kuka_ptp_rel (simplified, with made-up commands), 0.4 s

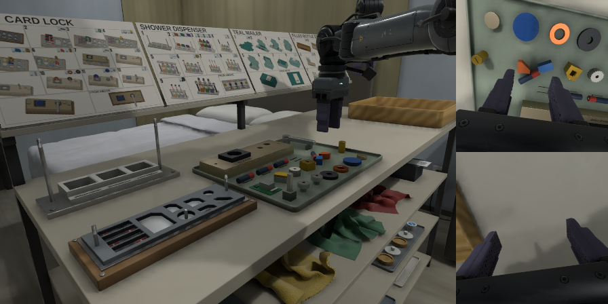R joints 76 60 -99 102 -71 -12 131, 428 -346 222, 0 0 -100, 0 100 0, 94. L joints -6 6 -35 102 12 -94 23, 334 68 103, 0 0 -100, 0 100 0, 50. Torso joints 615. Base. Camera -42 778 271, 70 -65 -29, -69 -73 -3

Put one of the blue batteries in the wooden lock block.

R: PTP_REL {A1 0.03, A2 0.03, A3 0.01, A4 -0.04, A5 -0.02, A6 0.02, A7 -0.06}
L: PTP_REL {A1 0.78, A2 -0.36, A3 -1.25, A4 -0.80, A5 0.18, A6 0.00, A7 1.01}
